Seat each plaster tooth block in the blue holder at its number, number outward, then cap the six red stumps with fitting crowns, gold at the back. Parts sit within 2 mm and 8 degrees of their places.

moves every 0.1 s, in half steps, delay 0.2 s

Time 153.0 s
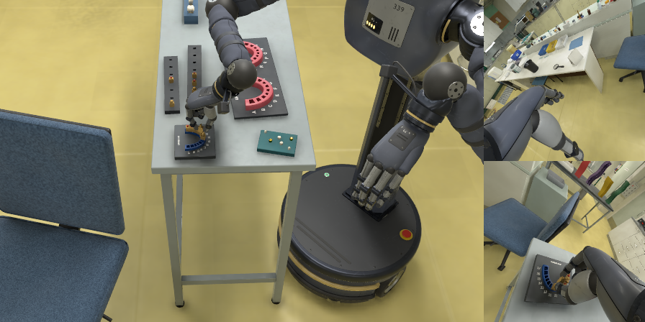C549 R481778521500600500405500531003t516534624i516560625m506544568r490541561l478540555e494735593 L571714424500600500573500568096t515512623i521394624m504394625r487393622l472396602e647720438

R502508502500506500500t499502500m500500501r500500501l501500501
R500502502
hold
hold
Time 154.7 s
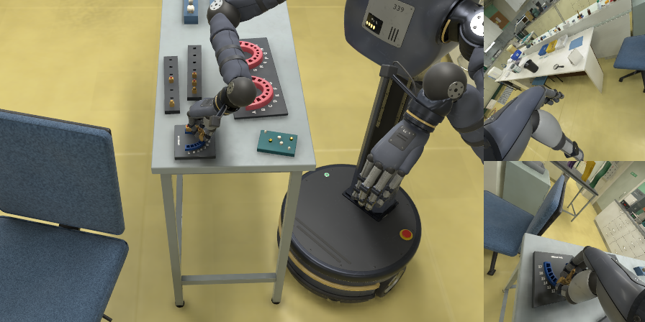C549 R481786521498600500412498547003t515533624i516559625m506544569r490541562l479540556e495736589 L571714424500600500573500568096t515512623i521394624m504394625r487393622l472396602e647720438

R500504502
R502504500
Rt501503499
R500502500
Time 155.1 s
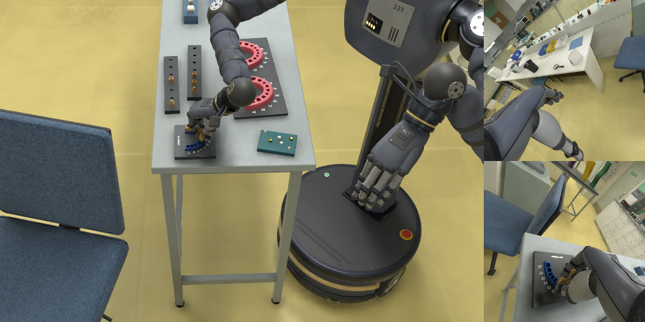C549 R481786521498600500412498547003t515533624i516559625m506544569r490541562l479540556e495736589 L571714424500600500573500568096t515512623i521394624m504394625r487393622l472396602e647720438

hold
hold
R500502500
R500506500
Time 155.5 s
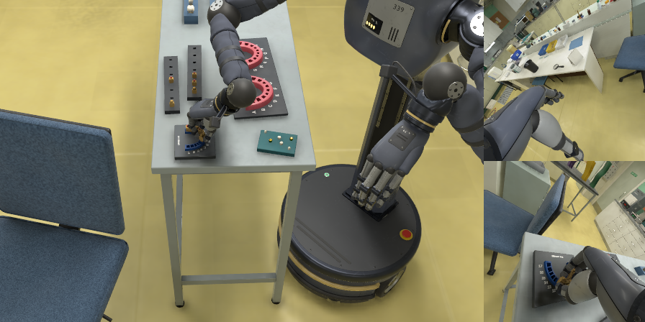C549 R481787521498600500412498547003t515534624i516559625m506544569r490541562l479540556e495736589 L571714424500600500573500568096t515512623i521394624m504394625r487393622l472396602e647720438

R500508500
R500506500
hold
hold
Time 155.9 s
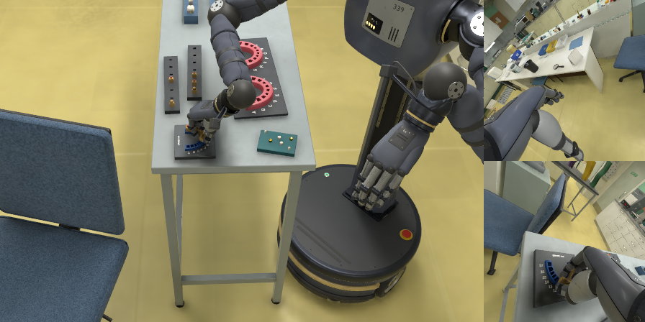C549 R481788521498600500412498547003t515533624i516559625m506544569r490541562l479540556e495737589 L571714424500600500573500568096t515512623i521394624m504394625r487393622l472396602e647720438

hold
Rt500502500i500499500
Rt500499500i500499500
Rt500498500i500501500
Rt500497500i500503500
Rt500497500i499504500
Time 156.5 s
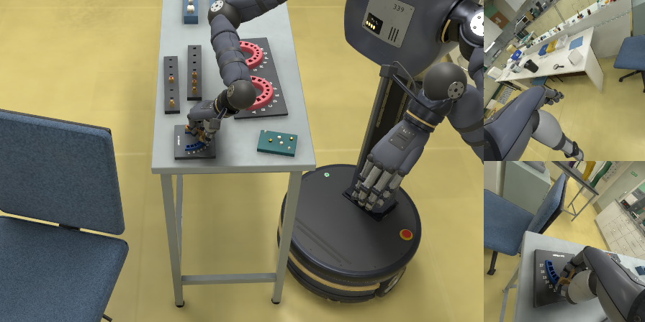C549 R481788521498600500412498547004t515533624i516560625m506544569r490541562l479540556e496737589 L571714424500600500573500568096t515512623i521394624m504394625r487393622l472396602e647720438

Ri499504500m500500501r500500501l500500501
Rt500498500m500500502r500500502l500500502
Ri500502500m500500502l500499502
Rm500500502r500500502l500499502
Rm500500502r500500502
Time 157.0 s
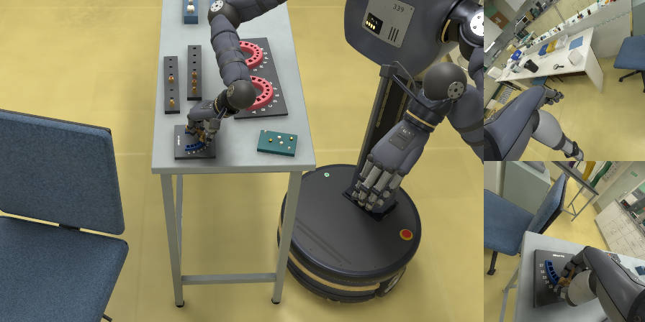C549 R481788521498600500412498547010t515529624i515564625m506544571r490541563l479540557e496737589 L571714424500600500573500568096t515512623i521394624m504394625r487393622l472396602e647720438

Rm500500502l500500502
Rr500499501
Rm500500501r500499501
R500494500
R500480500
R499464504500498500500
R501452506500494500500e487474508
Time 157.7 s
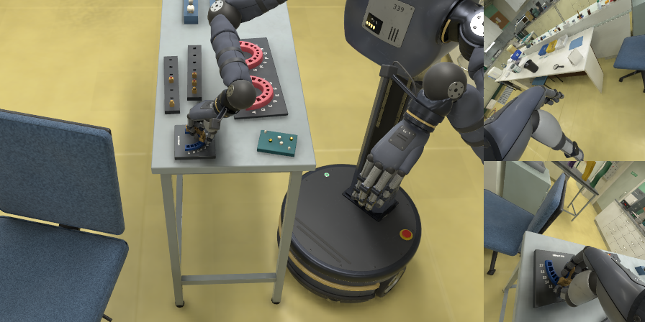C549 R481788521498600500412498547011t515529624i515565625m507544574r490540566l478539560e495737589 L571714424500600500573500568096t515512623i521394624m504394625r487393622l472396602e647720438

R499448520500490500500e480466523
R496448542500486500500e476460549
R492458568500484500500e476450575
R488472589500484498500e484452601
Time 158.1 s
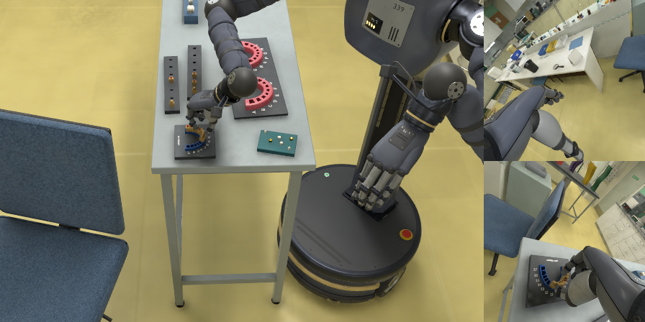C549 R481777524497600500409498542011t515529624i515565625m507544574r490540566l478539560e491730595 L571714424500600500573500568096t515512623i521394624m504394625r487393622l472396602e647720438

R486486605500486498500e496454619
R486494615500486498500e511456627
R486498617500484498500
R486500615502484498500
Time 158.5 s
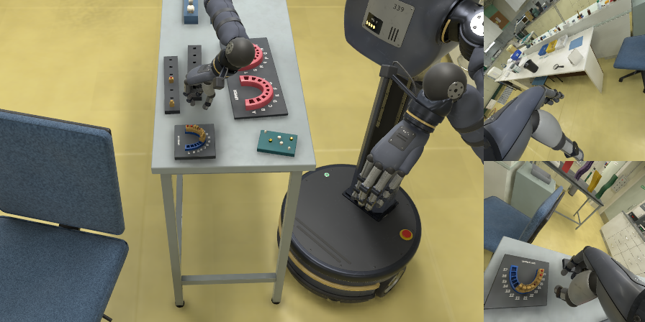C549 R479772541498600499405498532011t515529624i515565625m507544574r490540566l478539560e489722612 L571714424500600500573500568096t515512623i521394624m504394625r487393622l472396602e647720438

R487500609502486498500
R488498601500486498500
R490500594500484500500
R491506586500484500500
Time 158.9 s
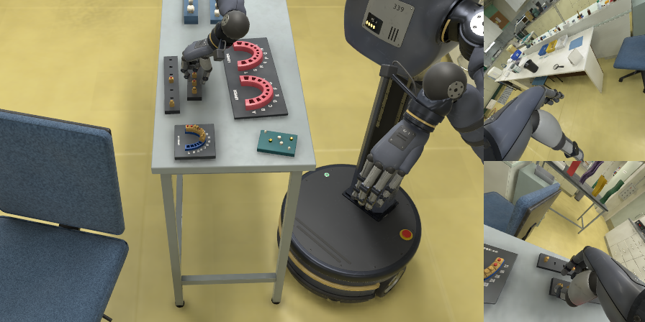C549 R476772566499600500402499521011t515529624i515565625m507544574r490540566l478539560e496710640 L571714425500600500573500568096t515512623i521394624m504394625r487393622l472396602e647720438

R491514573500486498500
R492522564500486498500
R492530549500484500500
R495536534500484500500
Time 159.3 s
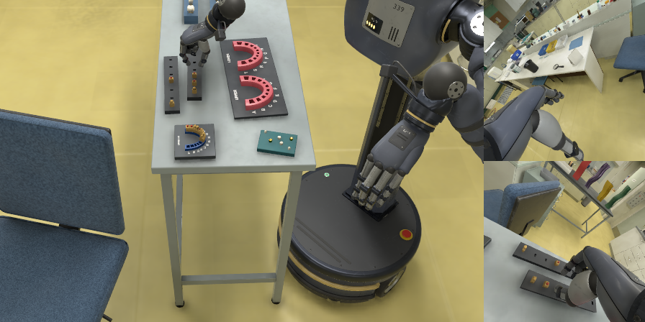C549 R473773584500600500400500510011t515529624i515565625m507544574r490540566l478539560e508697657 L571714425500600500573500568096t515512623i521394624m504394625r487393622l472396602e647720438

R499536518500486500500
R499532508500490500500
R500522502500494500500
hold
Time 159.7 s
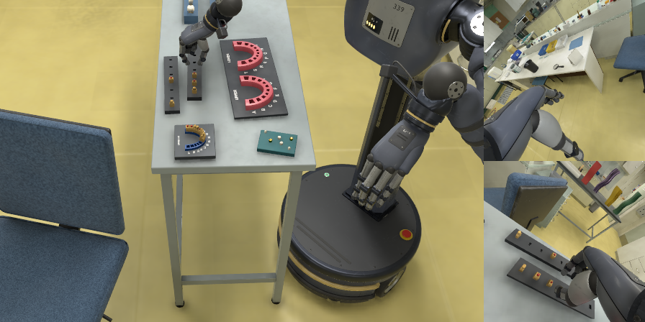C549 R472780592500600500400500498011t515529624i515565625m507544574r490540566l478539560e513691661 L571714424500600500573500568096t515512623i521394624m504394625r487393622l472396602e647720438

hold
R500500500500500500500
hold
R500504498
R501512494
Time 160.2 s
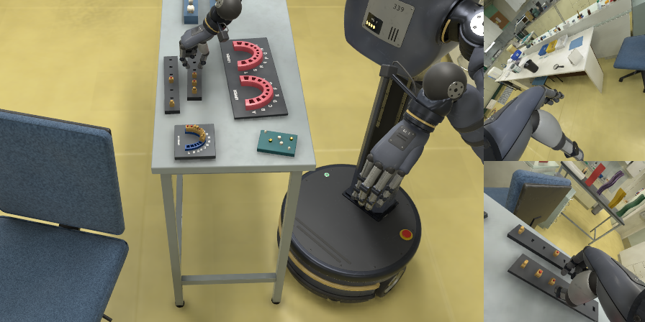C549 R472783593500600500400500495011t515529624i515565625m507544574r490540566l478539560e512692661 L571714424500600500573500568096t515512623i521394624m504394625r487393622l472396602e647720438

R501518492
R501520492
R501520494
R501516496
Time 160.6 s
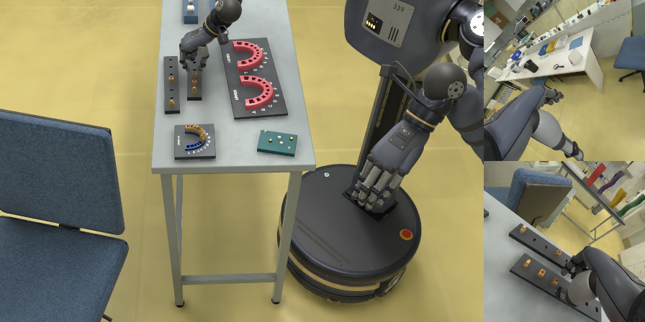C549 R473786591500600500400500495011t515529624i515565625m507544574r490540566l478539560e510695659 L571714424500600500573500568096t515512623i521394624m504394625r487393622l472396602e647720438

R500512498
R500510500
hold
R500502500
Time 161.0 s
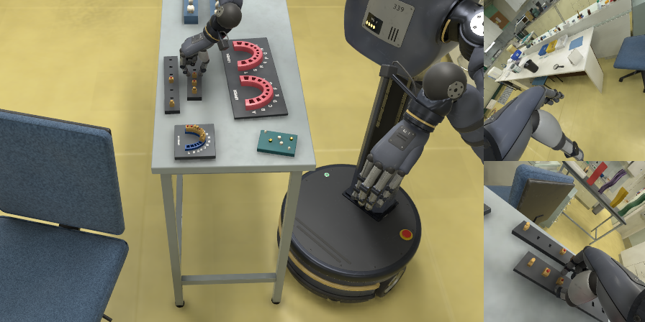C549 R473789591500600500400500495011t515529624i515565625m507544574r490540566l478539560e509696659 L571714424500600500573500568096t515512623i521394624m504394625r487393622l472396602e647720438

hold
hold
Rt500504500i500495500
hold
Rt500504500i500495500
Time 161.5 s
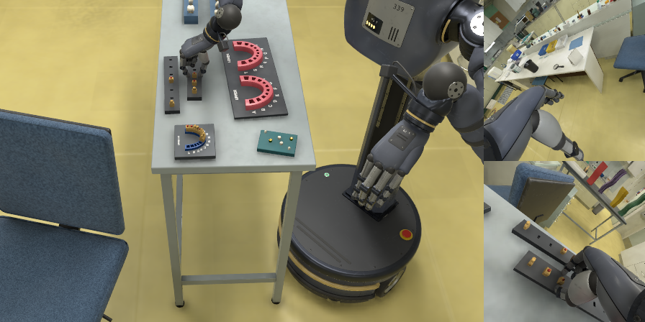C549 R472790591500600500400500495011t515529624i515565625m507544574r490540566l478539560e509697658 L571714424500600500573500568096t515512623i521394624m504394625r487393622l472396602e647720438

Rt500501500i500498500
Rt500507498i501492497m500500499r500500499l500500499
Rt501516495i503484494m500500497r500500497l501500497
R500498500t502520493i504480492
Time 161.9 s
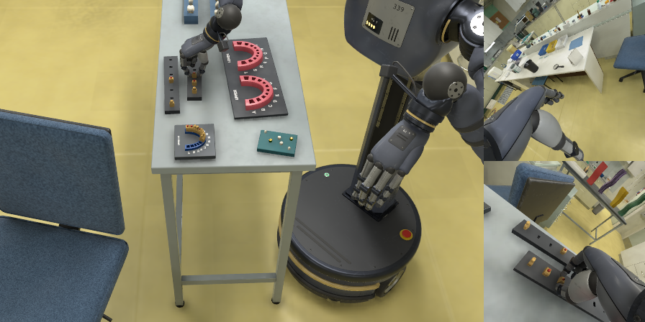C549 R472790591500600500400500495004t515533624i516559625m507544574r490540566l478539560e509697658 L571714424500600500573500568096t515512623i521394624m504394625r487393622l472396602e647720438

R500496500t502521492m500500497r500500497l501501497
R500490500m500500497r500500497l501500497
R500482500t502518494m500500497l500500498
R500480500t502516494i500483493m500500497r500500497l500500498
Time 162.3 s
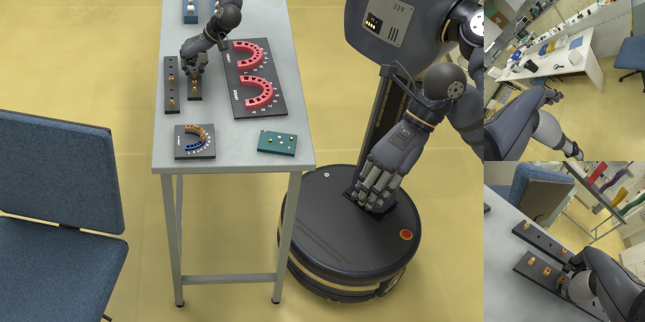C549 R473790591500600500400500495001t515535624i519558625m507544570r490540562l479540556e509697658 L571714424500600500573500568096t515512623i521394624m504394625r487393622l472396602e647720438

Rt502514495i499485494m500500497l500500498
R500496500500498500500t503513496i500487495m500500497r500501497l500501498
Rt503512496i501488496m500500497l500501498
R500500500t502512496i502489496m500500497l500501498
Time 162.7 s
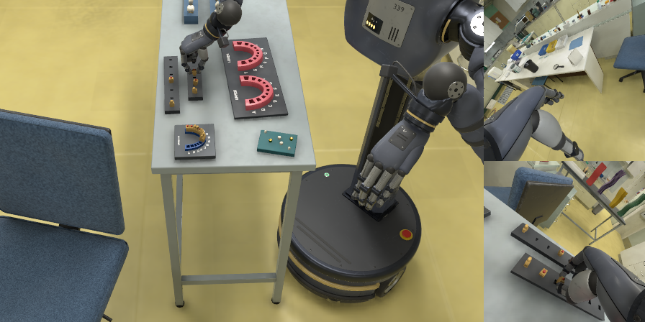C549 R473787591500600500400500495001t515535624i516558625m507544566r490540559l479540554e510695659 L571714424500600500573500568096t515512623i521394624m504394625r487393622l472396602e647720438

R500496500500502500500t501510497i501490497m500501498r499501499
R502480498500508500500t501507498i501492498l500501499
R501464492500516500500t501506498i501494498r500501499
R503452480500520500500t501505499i501495498m500500501r500502499
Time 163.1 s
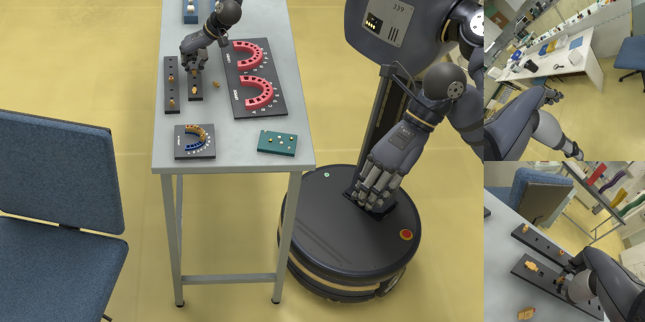C549 R472786591500600500400500496002t516534624i516558625m507545563r490541557l478541552e510695659 L571714424500600500573500568096t515512623i521394624m504394625r487393622l472396602e647720438

R504450464500522502500t501504499r500501501l500500501
R505456438502522502500t500503499i500496499m500499502l501499502
R507466416502524500500i500497499m500499503r500499502
R510478396500524500500r500499502l501499502
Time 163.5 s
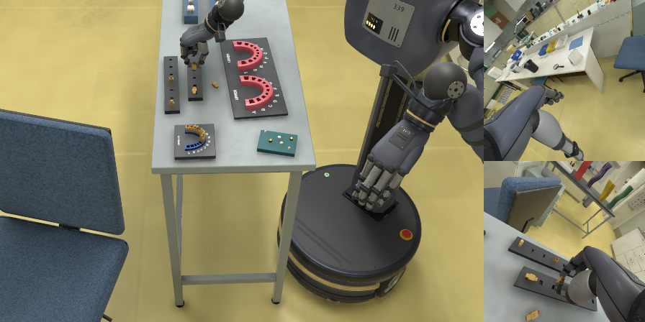C549 R473775583499600500401499513003t516533624i516559625m507545564r490542557l478541552e506699655 L571714425500600500573500568096t515512623i521394624m504394625r487393622l472396602e647720438

R512490384500522500500m500500502
R513496379502522502500m500500502r500500502e442576362
R513498379502522502500t500503500l500500501e456564354
R512500382502522502500i500497500e471552358
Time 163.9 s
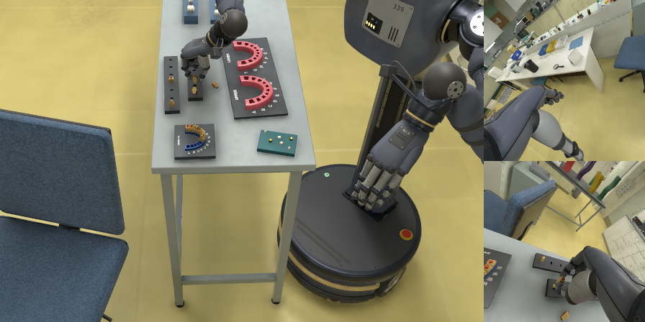C549 R476772559499600500405499530003t516534624i516559625m507544567r490541560l479540554e493716631 L571714424500600500573500568096t515512623i521394624m504394625r487393622l472396602e647720438

R513502393502524500500e482530366
R511502403500524502500m500500501e485494374
R509502412500522502500t500504499i501495499e487470387
R508508422500522502500e495472400
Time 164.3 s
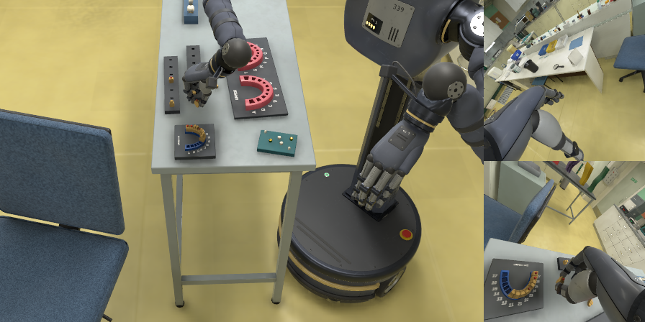C549 R478772538498600502411498545003t516533624i516559626m507544568r490542560l478540555e489723608 L571714424500600500573500568096t515512623i521394624m504394625r487393622l472396602e647720438

R506516434500522502500e505488414
R505528452500522500500e512506433
R503534470500520500500e514512451
R502534486500514500500e509506471
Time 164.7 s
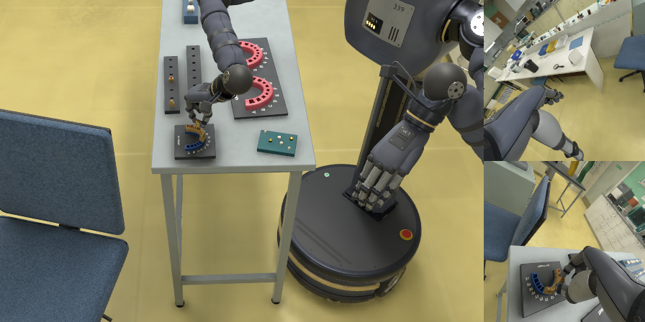C549 R479774522497600502419496559003t516533624i516559626m507544569r490542561l478540555e488719586 L571714424500600500573500568096t515512623i521394624m504394625r487393622l472396602e647720438

R500528498500508500500e502496484
R500514502e499494494
R500504500e498494500
Re500498500
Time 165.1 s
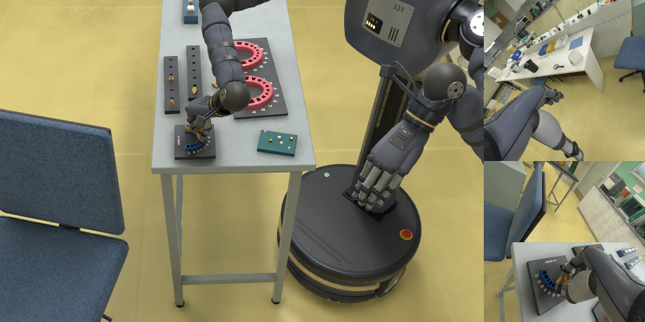C549 R480781519497600503426496567003t516533624i516559626m507544569r490542561l478540555e490720578 L571714424500600500573500568096t515512623i521394624m504394625r487393622l472396602e647720438

hold
hold
R502508502502498502500
R504514503e499494494
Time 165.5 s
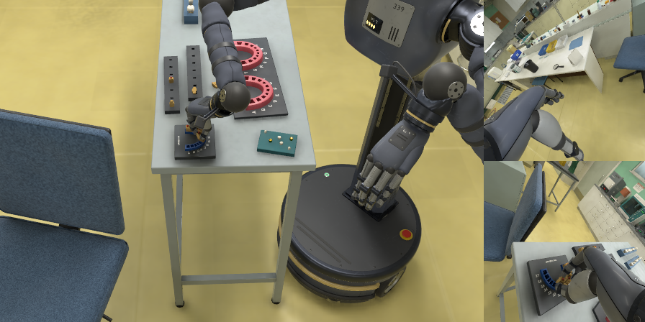C549 R480781519497600503425496567003t516533624i516559626m507544569r490542561l478540555e490719578 L571714424500600500573500568096t515512623i521394624m504394625r487393622l472396602e647720438

R504516503e499492492
R500512500e499492494
R502512502502500500500
hold
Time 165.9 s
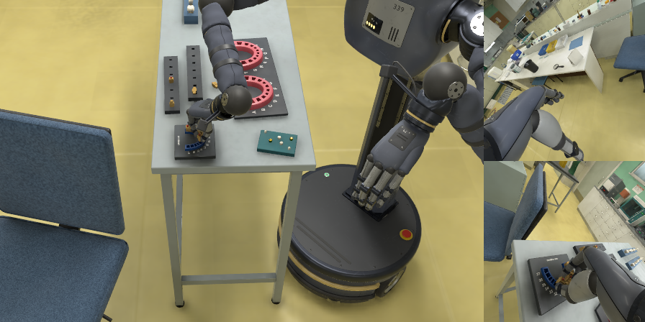C549 R480784519496600504425495566003t516533624i516559626m507544569r490542561l478540555e490718577 L571714424500600500573500568096t515512623i521394624m504394625r487393622l472396602e647720438

R500504500
R500502500
hold
hold
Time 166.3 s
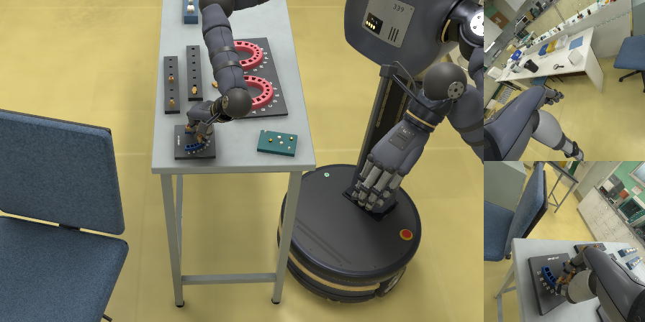C549 R480785520496600505425494566003t516533624i516559626m507544569r490542561l478540555e490718577 L571714424500600500573500568096t515512623i521394624m504394625r487393622l472396602e647720438

hold
R500502502
R500504502
R500506500
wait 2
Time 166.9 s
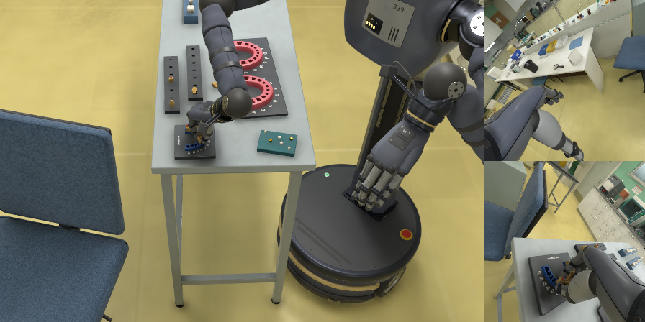C549 R480786520496600505425494566003t516533624i516559626m507544569r490542561l478540555e490719577 L571714424500600500573500568096t515512623i521394624m504394625r487393622l472396602e647720438

hold
R500504500
R500506500
R500508502
hold
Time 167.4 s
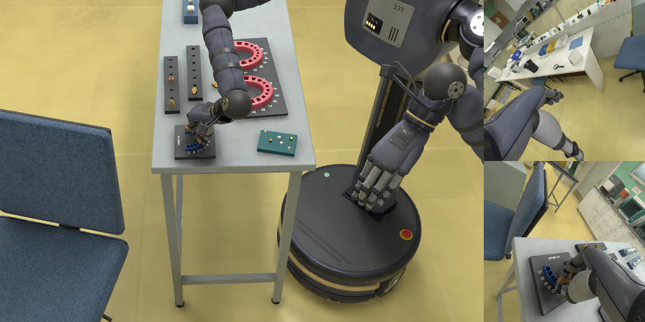C549 R480787520496600505425494566003t516533624i516559626m507544569r490542561l478540555e490719577 L571714424500600500573500568096t515512623i521394624m504394625r487393622l472396602e647720438

R500502500
hold
hold
Rt500503499i500497499l500500501
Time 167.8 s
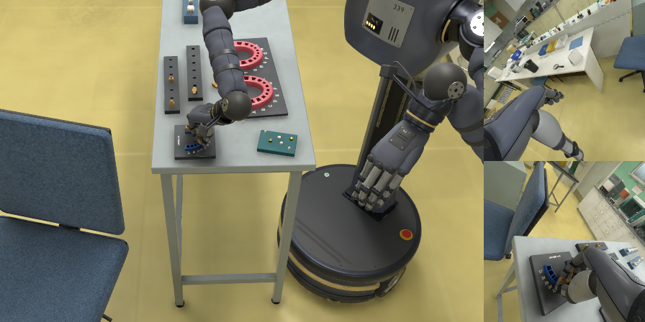C549 R480788520496600505425494566003t516533624i516559626m507544569r490542561l478540555e491719577 L571714424500600500573500568096t515512623i521394624m504394625r487393622l472396602e647720438

Rt500501500i500499500l500500501
Rt500499500i500501500l500500499
Rt500498500i500502500l500500499
Rt500497500i500503500
Rt500496500i499505500
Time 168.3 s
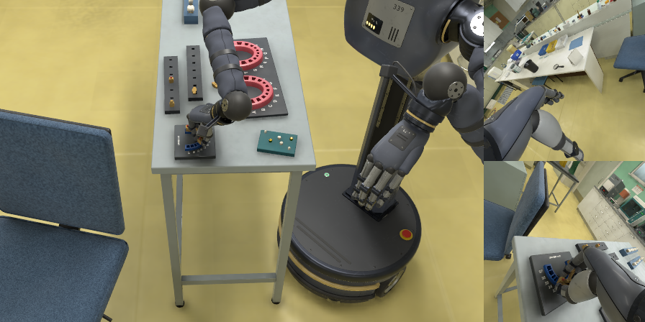C549 R480788520496600505425494566004t516532625i516559626m507544569r490542561l478540555e491719577 L571714424500600500573500568096t515512623i521394624m504394625r487393622l472396602e647720438

Ri499506500m500500502r500500502l500500502
Rr500498503
Ri500502500m499500502r500498503
Rm499500502r500499503l500500502
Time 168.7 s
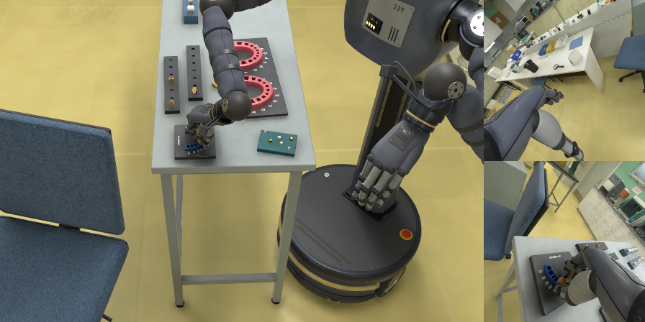C549 R480788520496600505425494566010t515529625i515564626m507544569r490542561l478540555e491719577 L571714424500600500573500568096t515512623i521394624m504394625r487393622l472396602e647720438

Rm500500502
Rm500500502
Rm500500502r500500501l501499502
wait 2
R500488500
R500472502500498500500
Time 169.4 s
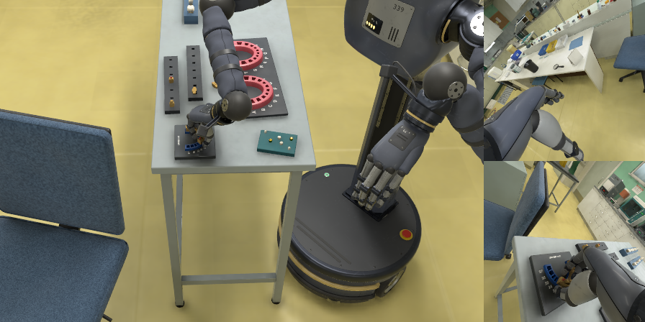C549 R480788520496600505425494566012t515528625i515566626m506544574r490540566l478539559e491719577 L571714424500600500573500568096t515512623i521394624m504394625r487393622l472396602e647720438

R499456504498492500500
R496448510498484500500e482454524
R484448528498476498500e477440543
R470452550500472498500e477446571
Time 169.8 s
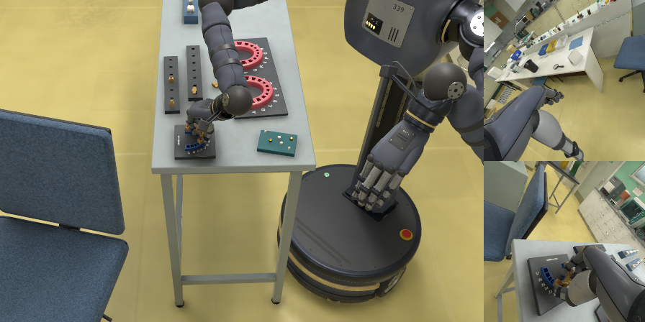C549 R480782520496600504423494564012t515528625i515566626m506544574r490540566l479539559e489717578 L571714424500600500573500568096t515512623i521394624m504394625r487393622l472396602e647720438

R459466571500472498500e481458598
R453480584498472498500
R450492587498472498500
R450498585498472498500
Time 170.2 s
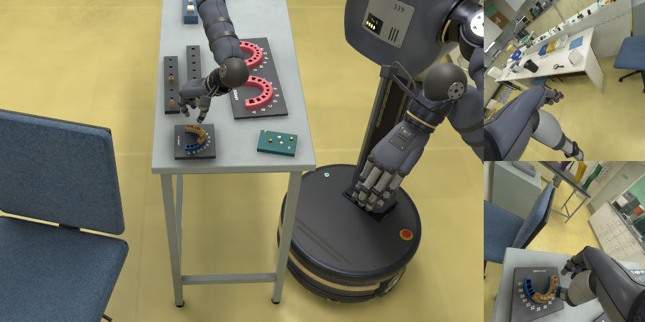C549 R474773529496600503412495548012t515528625i515566626m506544574r490540566l479539559e485706593 L571714424500600500573500568096t515512623i521394624m504394625r487393622l472396602e647720438

R456504578500472498500
R461510571500470498500
R467518560498470498500
R470526550498472498500
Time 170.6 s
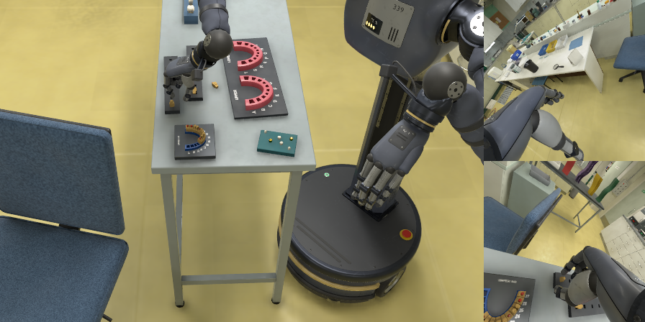C549 R464772548497600501404497528012t515528625i515566626m506544574r490540566l479539559e486702618 L571714425500600500573500568096t515512623i521394624m504394625r487393622l472396602e647720438

R478534535500472498500
R486536522500472498500
R494534513498476500500
R497528506498482500500
